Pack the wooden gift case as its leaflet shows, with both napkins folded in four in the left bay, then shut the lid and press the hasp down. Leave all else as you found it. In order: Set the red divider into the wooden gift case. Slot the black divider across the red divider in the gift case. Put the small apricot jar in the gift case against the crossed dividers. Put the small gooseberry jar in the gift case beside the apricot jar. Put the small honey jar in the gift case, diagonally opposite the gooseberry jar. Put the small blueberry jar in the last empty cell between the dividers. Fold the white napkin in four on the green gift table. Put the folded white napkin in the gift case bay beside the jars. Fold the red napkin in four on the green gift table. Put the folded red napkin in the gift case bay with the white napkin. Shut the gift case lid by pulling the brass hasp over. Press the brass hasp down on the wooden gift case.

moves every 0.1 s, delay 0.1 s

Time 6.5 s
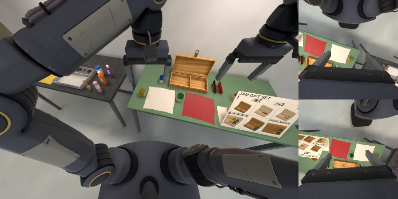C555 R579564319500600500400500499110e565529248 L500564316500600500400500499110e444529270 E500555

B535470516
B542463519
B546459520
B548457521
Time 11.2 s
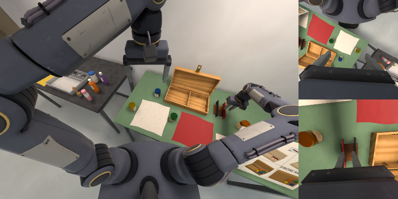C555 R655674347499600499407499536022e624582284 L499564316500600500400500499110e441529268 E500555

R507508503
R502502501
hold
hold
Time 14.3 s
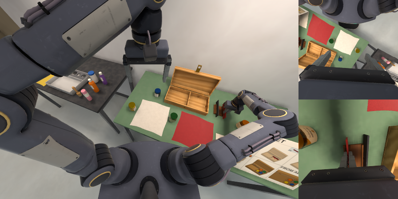C555 R660688348500600500407500538004e626592287 L499564316500600500400500499110e442529268 E500555

R499473499500498500500
R498473497500495500500
R497467494500488500500
R495461492500480500500
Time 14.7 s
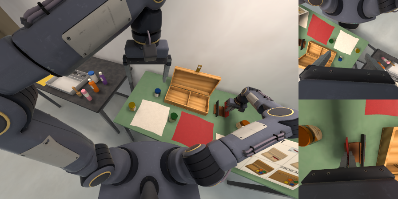C555 R660678347500600500406501533004e625584284 L499564316500600500400500499110e442529268 E500555

R489459495500475500500
R483464499500474500500
R478474505500473500500
R475484510500473501500e497494500
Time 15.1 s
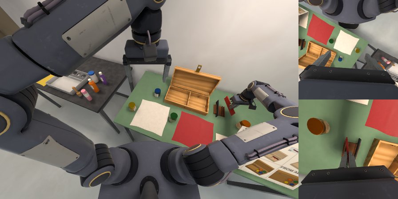C555 R655662347501600500400501498004e622574280 L499564316500600500400500499110e442529268 E500555

R472492515500473501500e499500505
R470496518500473500500e498501508
R467499521500473500500
R466502522500473500500
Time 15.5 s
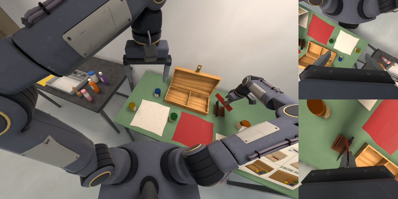C555 R644660353500600500408500460004e621575283 L499564316500600500400500499110e442529268 E500555

R466503522500473500500
R468504520501473500500
R468506520501475500500
R467509521501476500500
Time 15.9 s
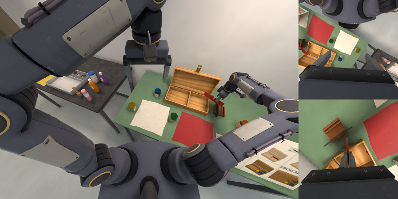C555 R630662362500600500431500428004e619577290 L499564316500600500400500499110e442529268 E500555

R469514519500478500500e497516519
R472518516500479500500
R481519510500485500500
R488517506501490500500
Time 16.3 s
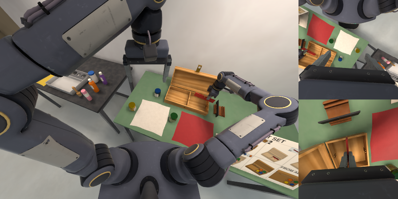C555 R618668370500600500456500410004e618583297 L499564316500600500400500499110e442529268 E500555

R494515502501495500500
R497513501
R498507500
hold
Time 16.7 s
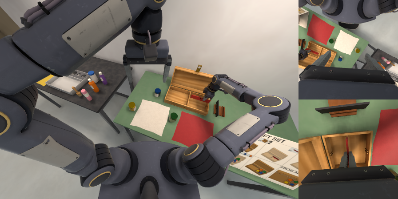C555 R616674371500600500462500407004e618586299 L499564316500600500400500499110e442529268 E500555

hold
hold
hold
R500502498500500501500
R500504498500500502500
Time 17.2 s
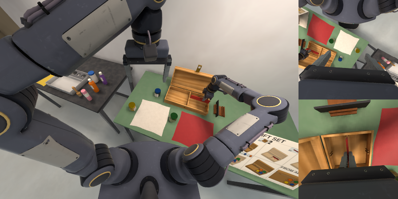C555 R616675371499600501462500408004e618586298 L499564316500600500400500499110e442529268 E500555

R500505498501500503500
R500504499501500503500
R501503498501500502500
R501502498
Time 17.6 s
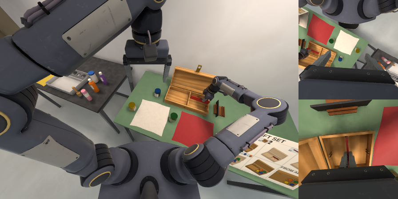C555 R616677371495600502462500408004e620588298 L499564316500600500400500499110e442529268 E500555

R501501498500500499500
hold
R499500499499500498500
R499501499499499497500
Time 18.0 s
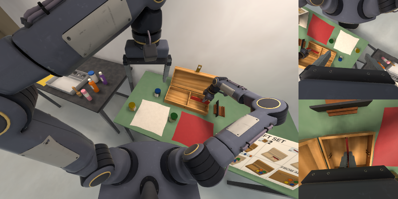C555 R617678371497600501462500408004e619588298 L499564316500600500400500499110e442529268 E500555

R499502499499500497500
R499502499499500497500
R499504499
R498506500
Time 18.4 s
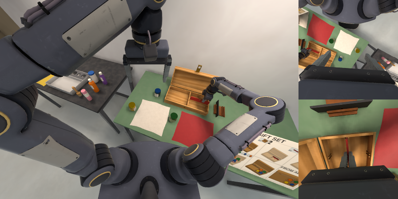C555 R617679371501600499463500407004e618588300 L499564316500600500400500499110e442529268 E500555

R498508500
R499509500
R499510499
R499511499
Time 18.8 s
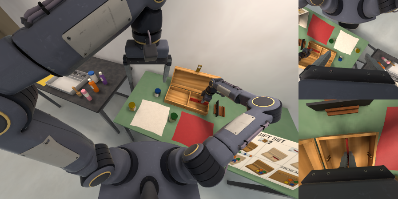C555 R617684371501600500463500407004e618590301 L499564316500600500400500499110e442529268 E500555

R499510499e502509501
R499508499e502509502
R499506499
R499503499
